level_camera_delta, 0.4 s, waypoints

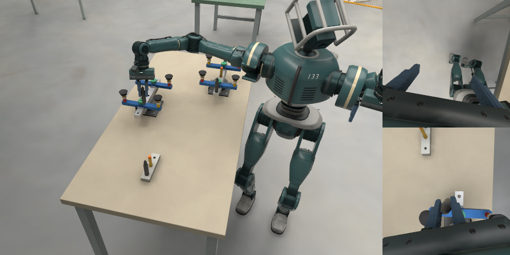R -221 865 1190, 0 94 -35, -100 0 0, 19. L 632 722 823, 0 100 0, -88 0 48, 110. Base. Camera 1065, 0 67 74, 100 -1 0

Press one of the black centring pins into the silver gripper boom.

R501490651500505500481 L500500500 B500500500
